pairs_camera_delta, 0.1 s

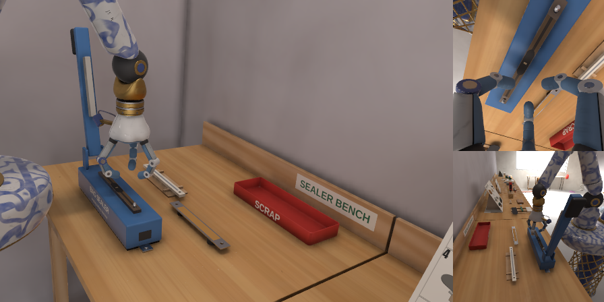R -223 56 928, -8 94 33, 82 -13 56, 47, tips 0 -32 133, 27 16 132, -27 16 132. Base. Camera 490, 9 -94 -33

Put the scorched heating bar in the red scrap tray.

position x=-22 y=+0 z=+4 rotation rx=+0.1 ry=+0.0 rz=+0.2 grip=+1 thumb thumb_x=+0 thumb_y=-1 thumb_z=+0 index index_x=+0 index_y=+0 index_z=+0 middle middle_x=+0 middle_y=+0 middle_z=+0 | base forward=+0 left=+0 turn_left=+0.0
